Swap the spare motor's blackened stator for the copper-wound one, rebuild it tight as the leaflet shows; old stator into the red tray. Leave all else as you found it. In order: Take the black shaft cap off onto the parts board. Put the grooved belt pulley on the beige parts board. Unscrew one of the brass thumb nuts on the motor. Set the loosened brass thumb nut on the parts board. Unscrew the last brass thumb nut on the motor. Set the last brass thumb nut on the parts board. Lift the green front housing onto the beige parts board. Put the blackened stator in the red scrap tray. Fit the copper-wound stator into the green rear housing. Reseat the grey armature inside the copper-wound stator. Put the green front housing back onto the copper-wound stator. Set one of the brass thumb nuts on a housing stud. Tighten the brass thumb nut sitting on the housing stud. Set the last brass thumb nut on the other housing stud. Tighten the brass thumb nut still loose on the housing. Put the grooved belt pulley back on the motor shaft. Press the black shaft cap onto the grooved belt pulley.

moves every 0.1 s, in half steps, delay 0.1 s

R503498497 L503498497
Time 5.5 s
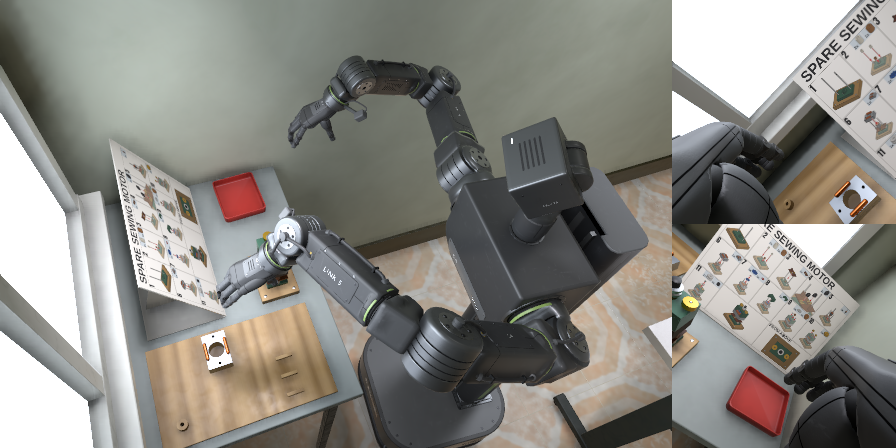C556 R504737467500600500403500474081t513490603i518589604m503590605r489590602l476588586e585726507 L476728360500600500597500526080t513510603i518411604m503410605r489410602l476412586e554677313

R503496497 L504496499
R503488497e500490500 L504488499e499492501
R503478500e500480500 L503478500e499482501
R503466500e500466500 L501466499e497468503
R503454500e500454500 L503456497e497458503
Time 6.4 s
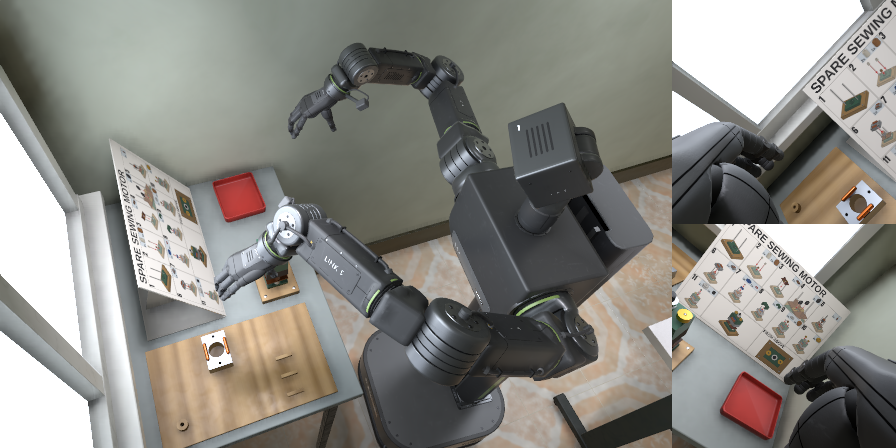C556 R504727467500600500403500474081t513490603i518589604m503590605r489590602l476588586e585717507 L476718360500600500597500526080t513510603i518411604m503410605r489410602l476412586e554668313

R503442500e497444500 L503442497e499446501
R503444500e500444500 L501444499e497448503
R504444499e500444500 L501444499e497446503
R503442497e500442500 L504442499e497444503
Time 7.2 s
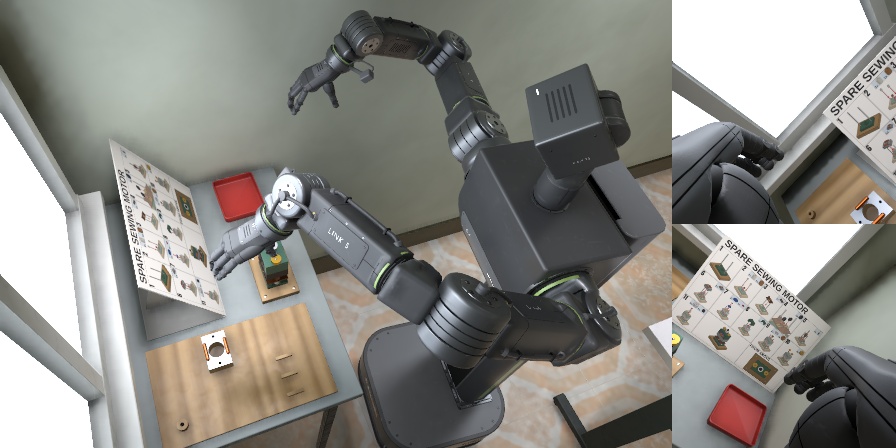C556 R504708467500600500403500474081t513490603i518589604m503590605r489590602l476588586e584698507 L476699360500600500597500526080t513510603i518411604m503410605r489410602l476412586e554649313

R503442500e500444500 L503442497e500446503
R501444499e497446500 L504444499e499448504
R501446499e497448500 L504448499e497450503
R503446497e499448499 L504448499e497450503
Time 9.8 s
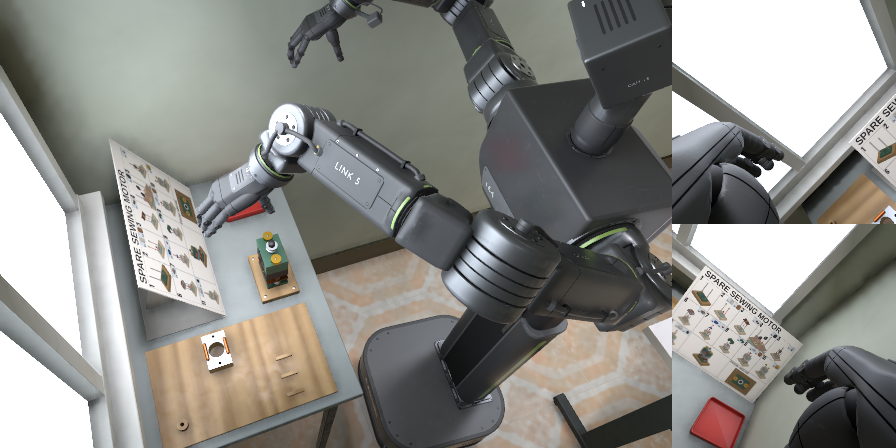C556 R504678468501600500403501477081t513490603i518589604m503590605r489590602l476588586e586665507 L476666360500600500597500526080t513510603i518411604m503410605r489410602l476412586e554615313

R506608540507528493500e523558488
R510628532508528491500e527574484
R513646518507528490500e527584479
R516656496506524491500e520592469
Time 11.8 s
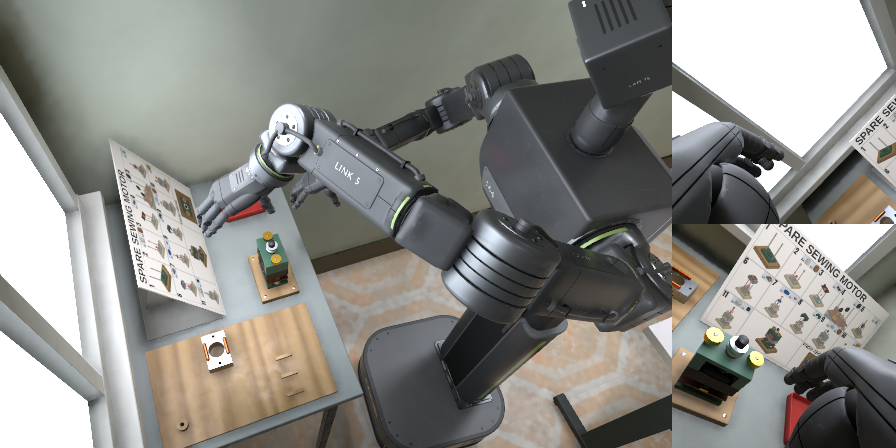C556 R508747426500600500400500491081t513490603i518589604m503590605r489590602l476588586e586716478 L476666360500600500597500526080t513510603i518411604m503410605r489410602l476412586e554615313

hold
R504498499
R506496497
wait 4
B502496508
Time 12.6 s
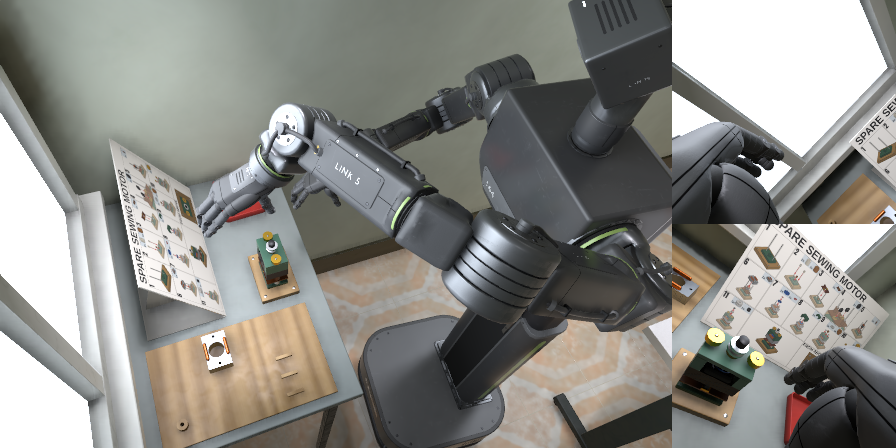C556 R508747426500600500400500491081t513490603i518589604m503590605r489590602l476588586e586716478 L476666360500600500597500526080t513510603i518411604m503410605r489410602l476412586e554615313

B506489523
B511480541
B516473555
R496502504 B519469563
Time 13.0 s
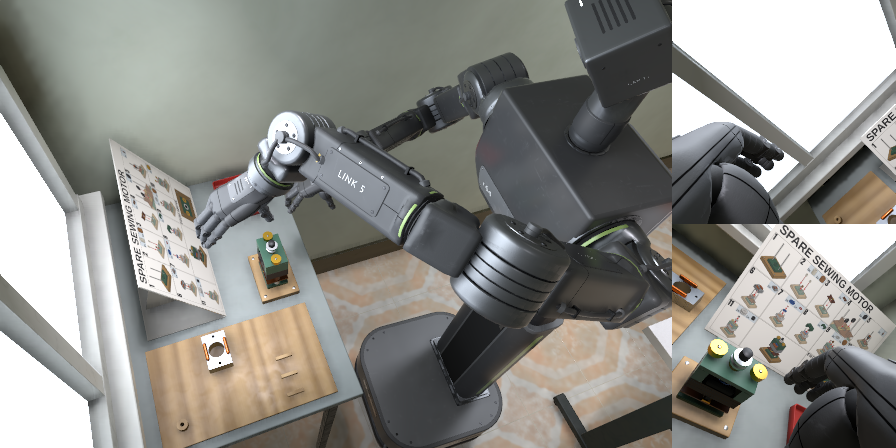C556 R503746421500600501401500485081t513490603i518589604m503590605r489590602l476588586e577716479 L475665354500600500595500532080t513510603i518411604m503410605r489410602l476412586e555615313

B519469563
B516472557
B512478545
B507487528
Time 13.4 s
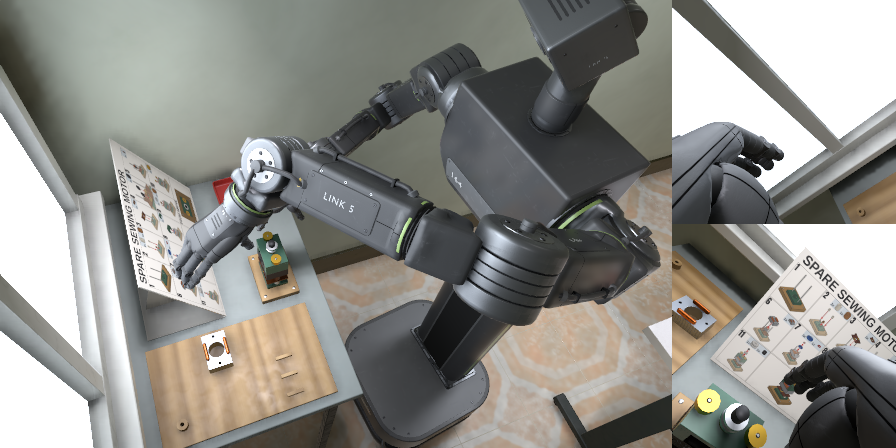C556 R484747410501600500406501466081t513490603i518589604m503590605r489590602l476588586e546716479 L469666338501600500587500550080t513510603i518411604m503410605r489410602l476412586e559615312

hold
R507496499499500501500
hold
hold
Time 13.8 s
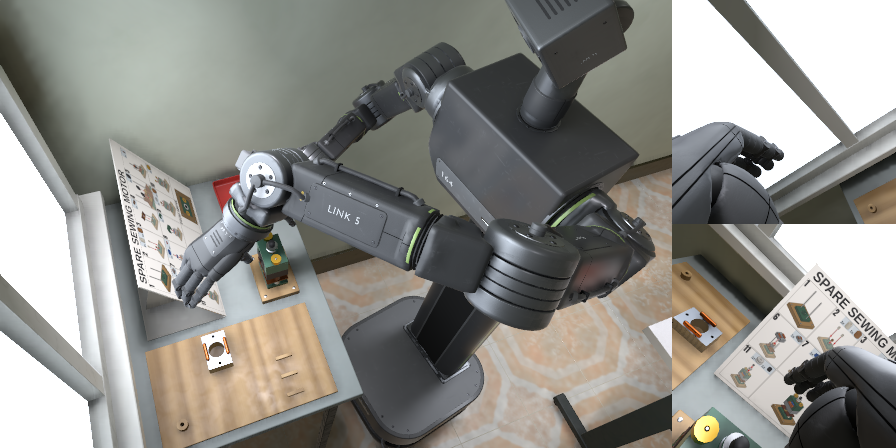C556 R484746406500600500407500463081t513490603i518589604m503590605r489590602l476588586e544716479 L471665334500600500585500553080t513510603i518411604m503410605r489410602l476412586e559615312

hold
hold
hold
hold
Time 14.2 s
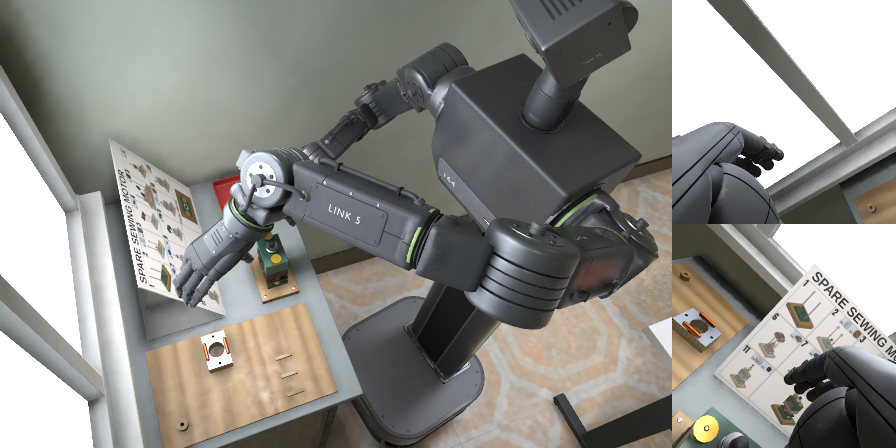C556 R483747407500600500407500463081t513490603i518589604m503590605r489590602l476588586e543716479 L470666335500600500585500553080t513510603i518411604m503410605r489410602l476412586e559615312

hold
hold
hold
hold
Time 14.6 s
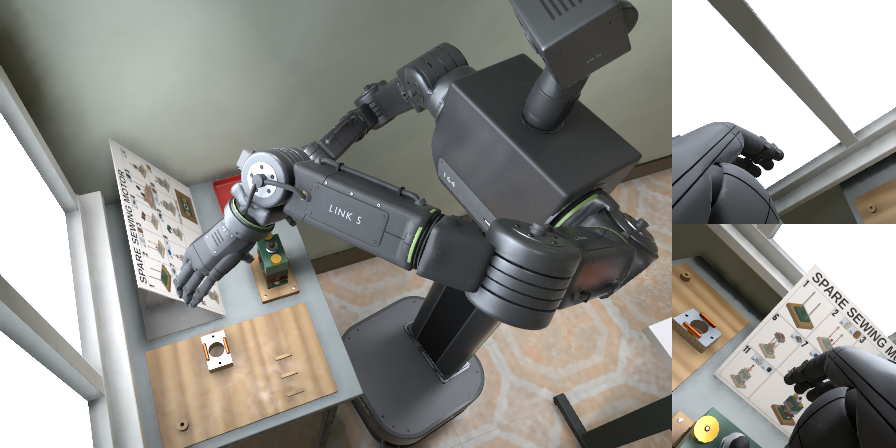C556 R483746407500600500407500463081t513490603i518589604m503590605r489590602l476588586e544716479 L471665335500600500585500553080t513510603i518411604m503410605r489410602l476412586e559615312

hold
Rr500496501
Ri501500500m501500500r500476499l501487505
Ri502500500r501449481l504461502
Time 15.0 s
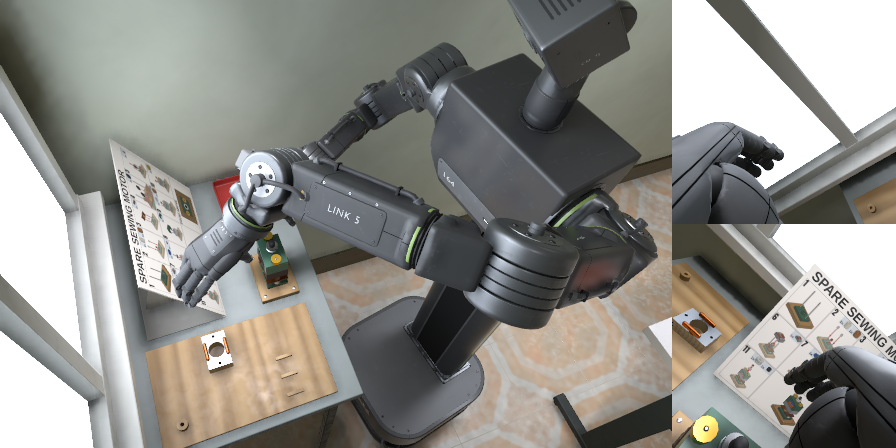C556 R483747407500600500407500463081t513490603i518589604m503590605r489589602l476588586e543716479 L471666335500600500585500553080t513510603i518411604m503410605r489410602l476412586e559615312

Rm502500500r502450459l506447481
Rr503470456l505460462
Rl503483464
Rl501498482
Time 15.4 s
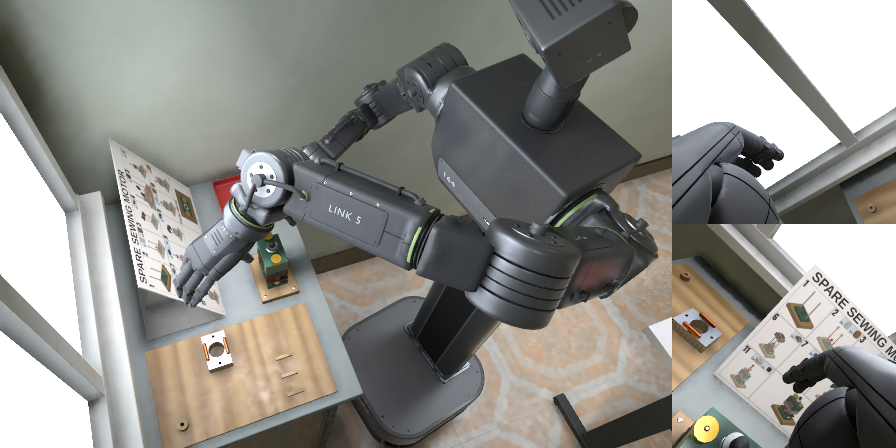C556 R483747407500600500407500463081t513490603i520589604m505590605r492534567l482534571e543716479 L471666335500600500585500553080t513510603i518411604m503410605r489410602l476412586e559615312

Rr500501497
Rr500500499l501500498
Rr500500499 Lr500504501
Li501500500m501500500r500524499l501513505
Rl500500499 Li502500500r501551481l504539502
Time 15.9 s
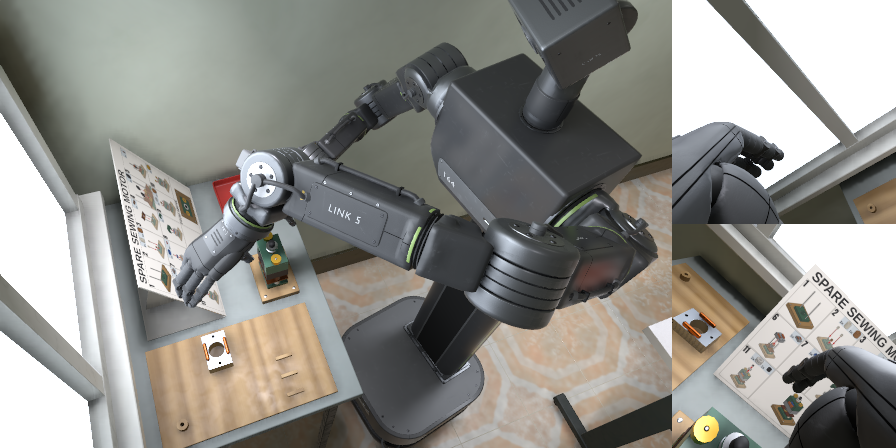C556 R483747407500600500407500463081t513489603i520589604m505590605r492533556l483532551e543716479 L471666335500600500585500553080t513510603i518411604m503410605r490412603l476412586e559615312

Lm502500500r502550460l506553481
Lr503530456l504540462
Ll503517464
Ll501502482
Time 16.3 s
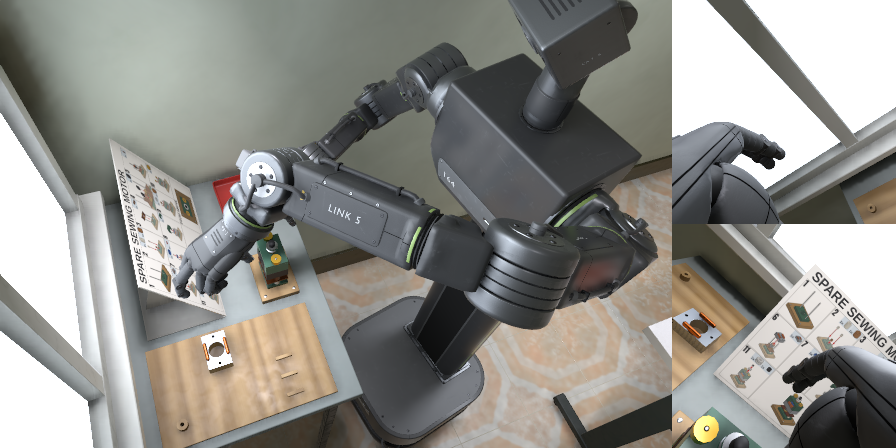C556 R483747407500600500407500463081t513489603i520589604m505590605r492533556l482532551e543716479 L471666335500600500585500553080t513510603i520411604m505410605r492466567l482466571e559615312

Lr500499497l500500494
R503502500t500504501i500493501m500496500 L507502499500502500500t500496501i500507501m500504500r500500499l500500497
R503512500t500510501i500487501m500490500 L513512498500506503500t500490501i500513501m500510500r500500499
R503526500t500511501i500486501m500488500 L521526496500514503500t500489501i500514501m500512500
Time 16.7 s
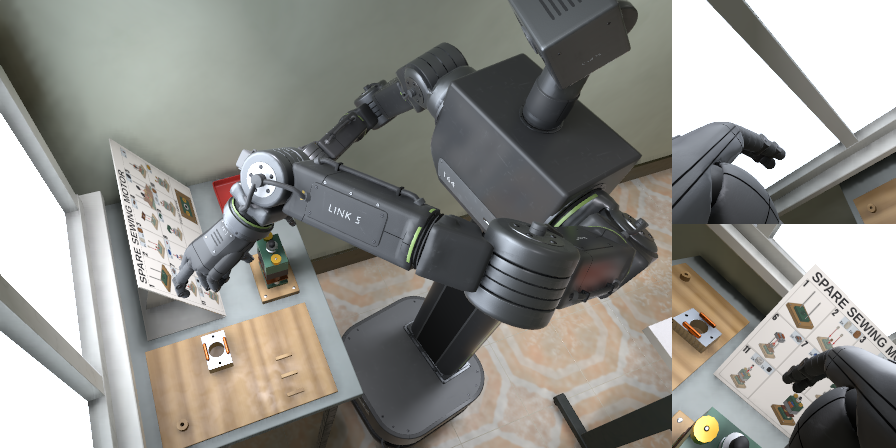C556 R483747407500600500407500463081t513492604i520585605m505588605r492533556l482532551e544716479 L471666335500600500585500552080t513508604i520415605m505413605r492466556l482468551e559615311

R504538501t500513500i500488500m500488500 L531542494500520506500t500487500i500512500m500512500
R504544501t500512500i500489500m500488500 L541556493501528507500t500488500i500511500m500512500
R504542501t500512500i500491500m500488500 L548570491502536510500t500488500i500511500m500512500
R503532500t500506500i500496500m500495500 L555582490502540510500t500487500i500511500m500512500e539528432
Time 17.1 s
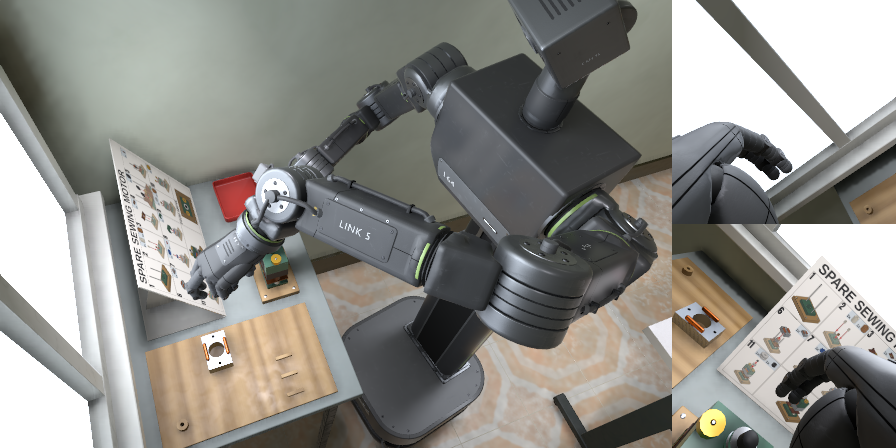C556 R483753407500600500407500463051t513507604i520569606m505572605r492533556l482532551e546717479 L475673334497600500591503542051t513493605i520431606m505428605r492466556l482468550e564617303

R503520500t500505500i500497500m500495500 L559588491502544510500t500488500i500512500m500512500e540534433
Rt500503500i500497500l500501499 L561590492502546510500t500490500i500506500m500511500e540542433
Rt501520496i499489498m500490497r500501498l500500498 L562592494502546510500t500497500i500505500m500505500e540550433
Rt500501500i501500500m500499500r500501500l500500499 L564592492503546511500t500497500m500504500e542558435
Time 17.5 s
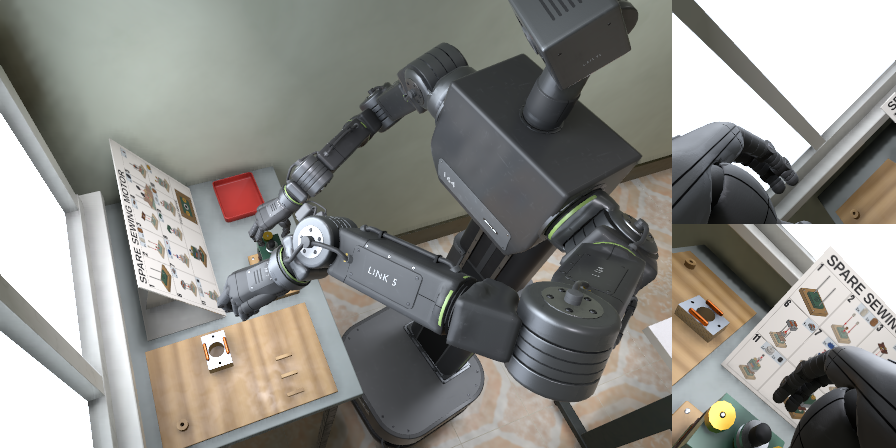C556 R483757407500600500407500463040t513513605i520565606m505566605r492533556l482532551e547717479 L483686333492600501597508521026t513481605i520443606m505441605r492466556l482468550e569621295

Ri501503500 L562592491503546511500t500498499i500503499m500502499
Rr500500501l500500501 L562592491503546511500t501484495i499509497m500509497r500500498l501499499
Ri500502500 L562592491502546510500t500498500i501500500m500501500r500499500l501500500
L561592492502546510500t501490498i500504499m500505499r500500499l500500499
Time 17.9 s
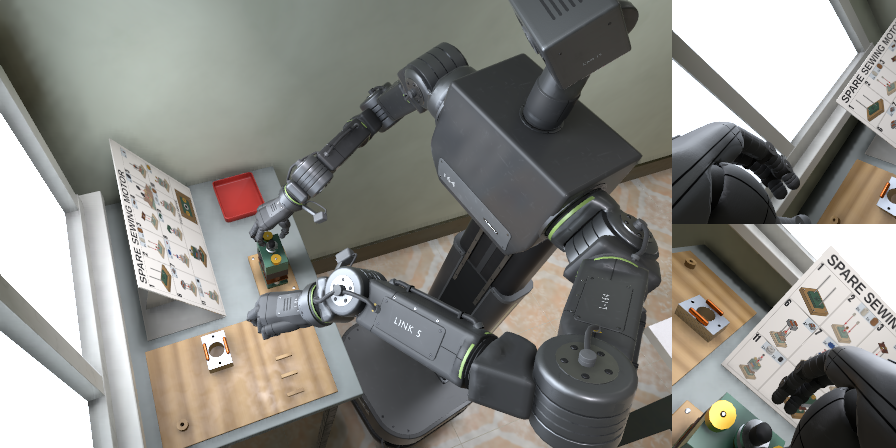C556 R483757407500600500407500463037t513515604i520564605m505565605r492534555l482532550e547717479 L492701331486599505599514495016t513476603i519447605m505446604r492466555l482467550e576631284

L561592492502546510500t499506502i501495501m500496501r500500501l500500501
L561592492502546510500m500497501
L561592492502546510500i500496501
L561592492502546510500
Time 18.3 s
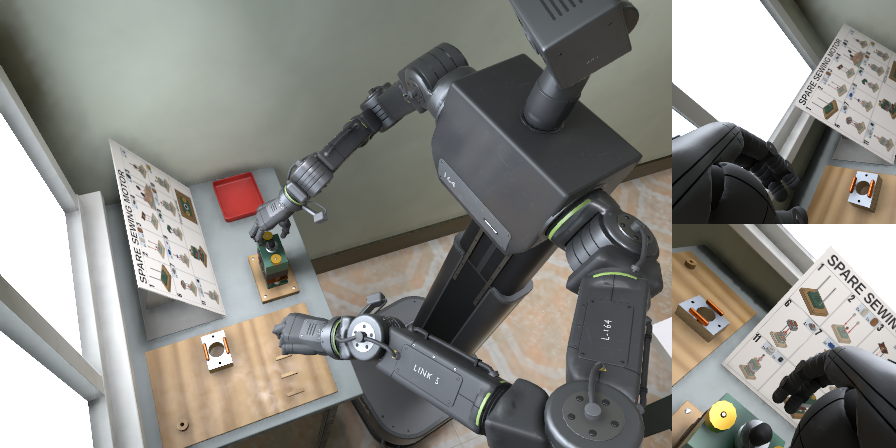C556 R483757407500600500407500463038t513514605i520565605m505565605r492534555l482533550e547717479 L503718330482598511592521467016t513475604i520446605m505446605r492466555l482467550e584646275

L559592491502544510500
L556586491502542510500
L549578492502538510500
L542564494501532507500
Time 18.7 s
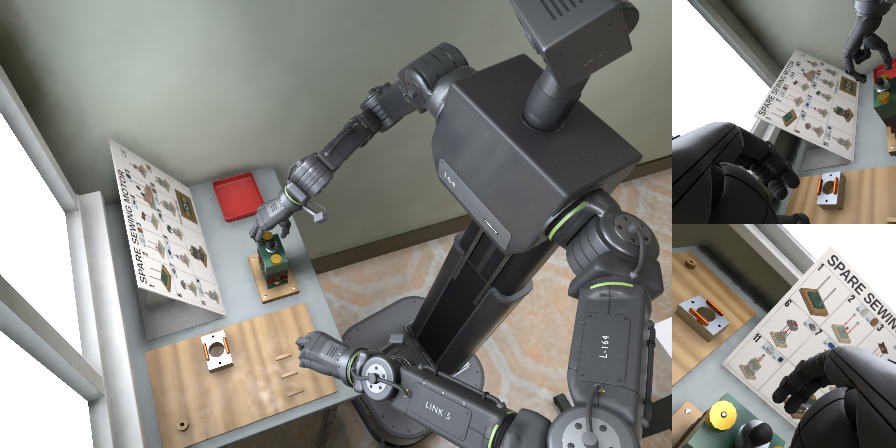C556 R483757407500600500407500463038t513514605i520565605m505565605r492534555l482533550e547717479 L512733328480597516579526445019t512476604i520445605m505445605r492466556l482467550e589655273

R501498501 L532550495501524507500
L524534498501518504500
L513518498
L508508500
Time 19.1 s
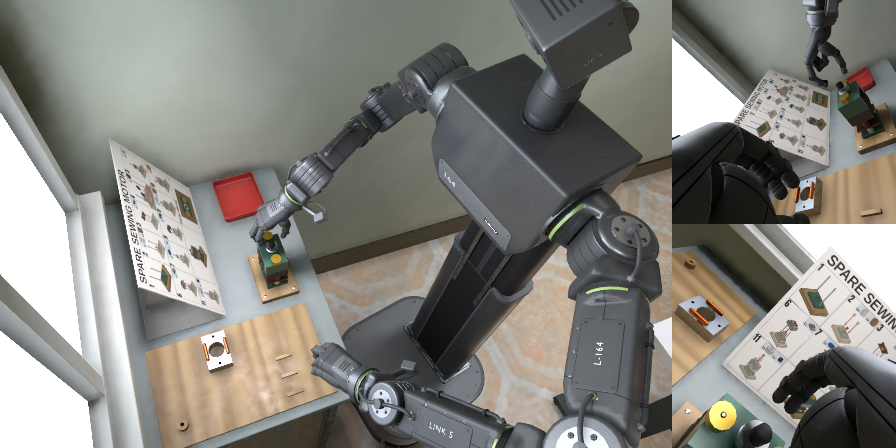C556 R483757407500600500407500463038t513514605i520565605m505565605r492534555l482533550e547717479 L516741327479596520571529436019t512476604i520445605m505445605r492466556l482467550e589658273

hold
hold
L501498501
hold
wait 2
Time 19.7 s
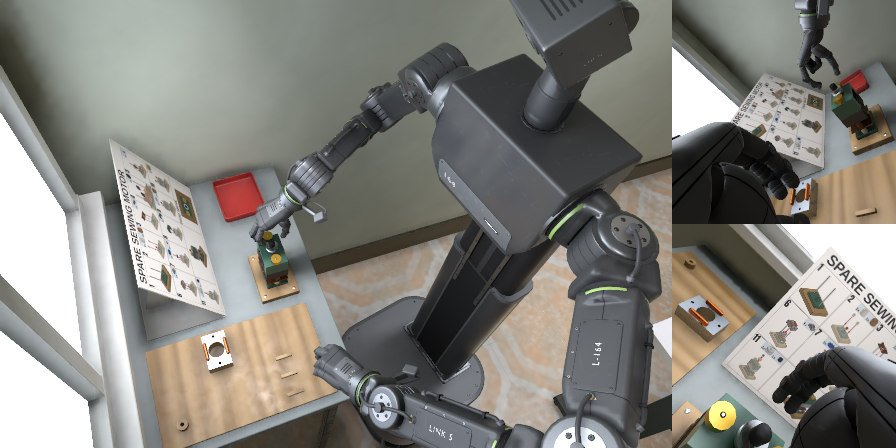C556 R483757407500600500407500463038t513514605i520565605m505565605r492534555l482533550e547717479 L517742327479596521569529434019t512476604i520445605m505445605r492466556l482467550e589658273

R501500501 L501498501
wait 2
R500512503500500503500
R500524503499500504500
R500538503
R500546503499502504500
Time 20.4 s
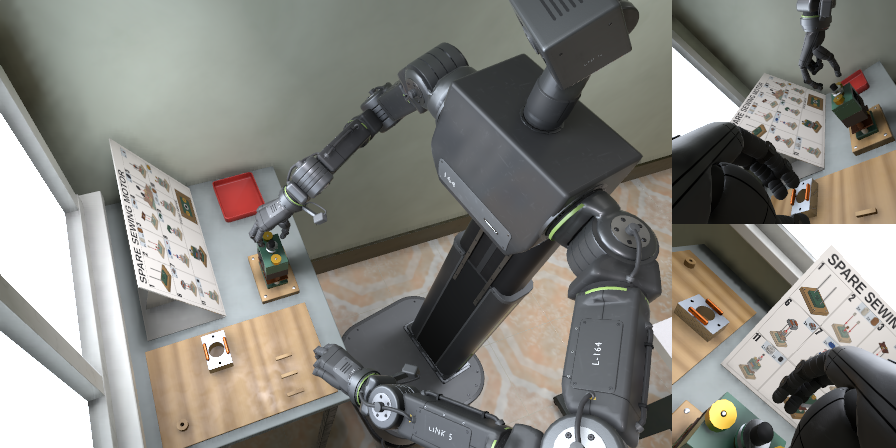C556 R483758407499600500407499463038t513514605i520565605m505565605r492534555l482533550e548718479 L517742327479596521569529434019t512476604i520445605m505445605r492466556l482467550e589658273

R501542501
R501534501t500504500i500497500m500497500
R503522500t500509500i500492500m500491500
Rt500512500i500488500m500488500
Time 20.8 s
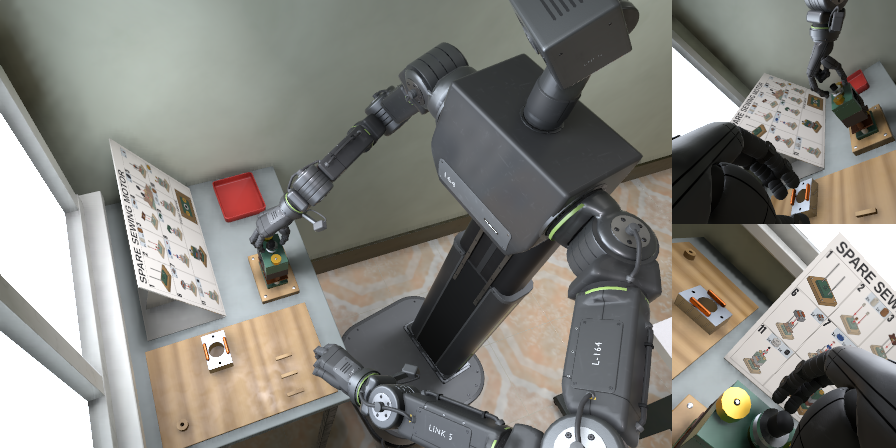C556 R483766407497600499407497464035t513516605i520563605m505564605r492534555l482533550e551719477 L517742327479596521569529434019t512476604i520445605m505445605r492466556l482467550e589658273

Rt500509498i499496499m500496498r500500499l501500499
Rt502522493i499491497m499491496r500500498l501500498
Rt504534484i498485494m499485492
R501500501t504532485r500500498l501500498
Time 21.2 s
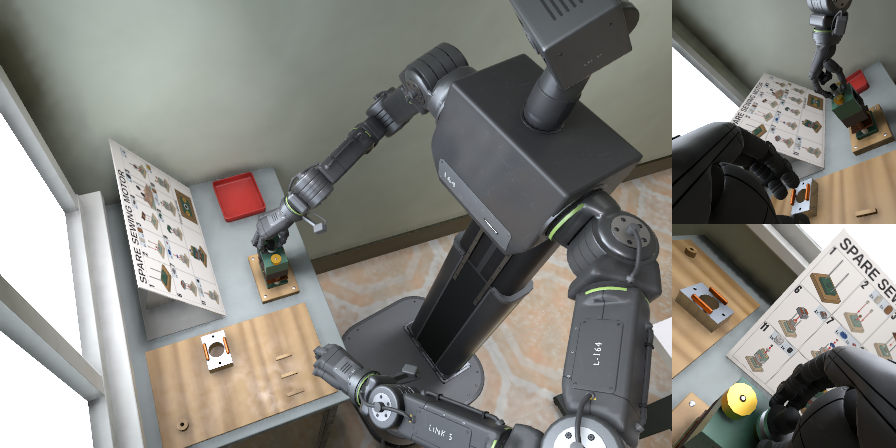C556 R483767407497600499407497464022t513523604i520557605m505558605r492534555l482533549e551719477 L517742327479596521569529434019t512476604i520445605m505445605r492466556l482467550e589658273

Rt502524491i498487496m500487495r500500498l501500498
Rr500500498
Rr500500498l500500498
R501498501r500500498l500500498
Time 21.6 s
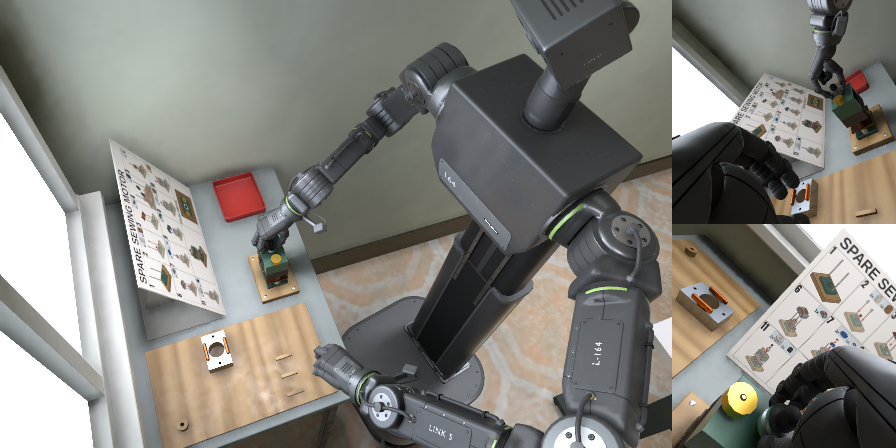C556 R483767407497600499407497464020t513524604i520557605m505558604r492534552l483533547e551719477 L517742327479596521569529434019t512476604i520445605m505445605r492466556l482467550e589658273

R501496501
R501492501r500500498l500500498
R501490501
R501488501t502526489i498486496m500486495r500500498l500501499
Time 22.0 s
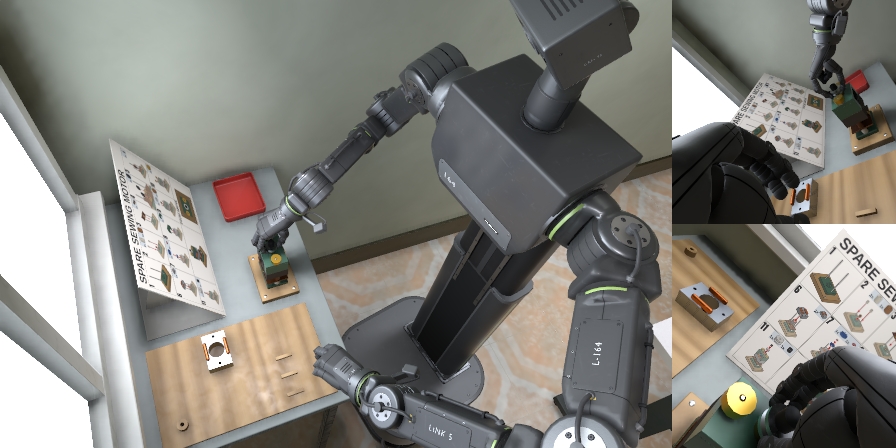C556 R483767407497600499407497464020t513524604i520557605m505557604r492534550l483533545e551719477 L517742327479596521569529434019t512476604i520445605m505445605r492466556l482467550e589658273

R501486501t503529487i498484495m500484494r500501498l500501499
R501486501t503533484i497483494m500483493
Rt504534482i497482493m500482491l500501499
Rr499501499
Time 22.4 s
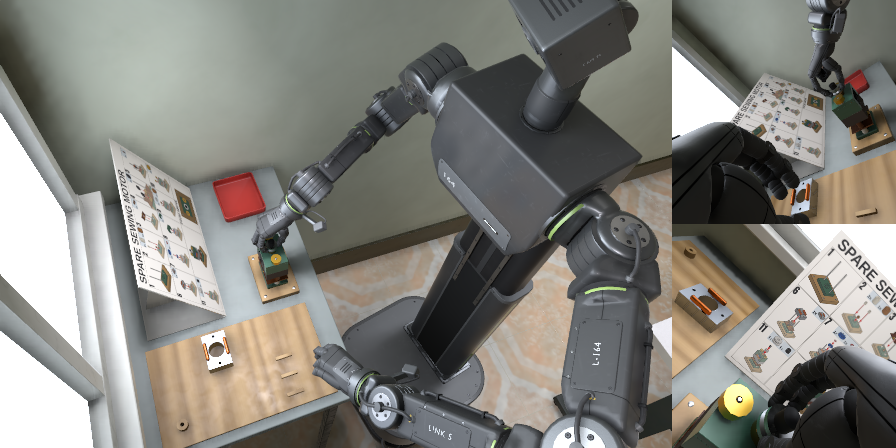C556 R483766407498600499407498464020t513524604i521556605m505557605r492535548l482534544e551719477 L517742327479596521569529434019t512476604i520445605m505445605r492466556l482467550e589658273

R503490500 L504498501
hold
Rt502528488i497487496m498485494r500501499l500501500
Rt502524490i497488496m498487495
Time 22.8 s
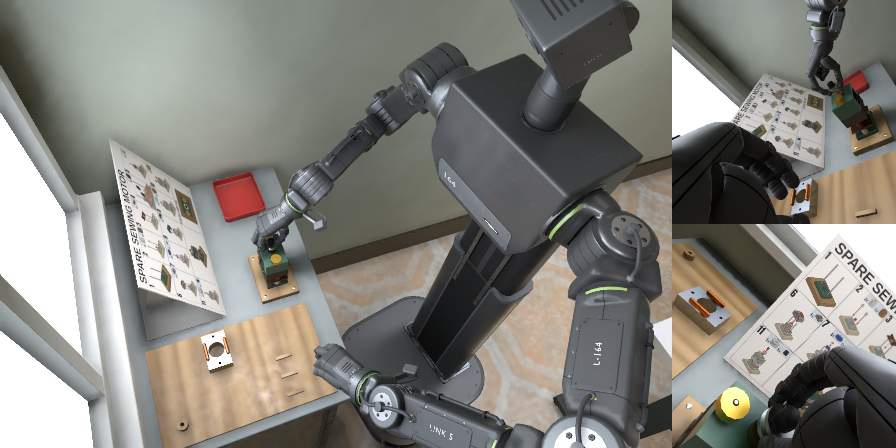C556 R483764407497600499407497464020t513524604i521556605m507558605r491535547l482534543e550719477 L517741327479596521569530434019t512476604i520445605m505445605r492466556l482467550e589658273

hold
hold
R503504503
R503508503
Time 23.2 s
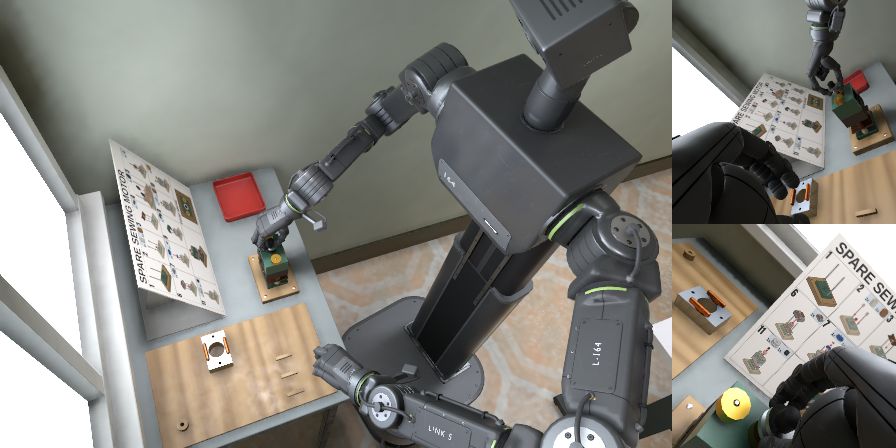C556 R483764407497600499407497464020t513524604i520556605m505557605r491536547l482535543e550719477 L517742327479596521569529434019t512476604i520445605m505445605r492466556l482467550e589658273

R501512501
R501514501t502519494i499491498m500490497
Rt500506498i500497499m500496499
Rt500499500i500501500m500501500
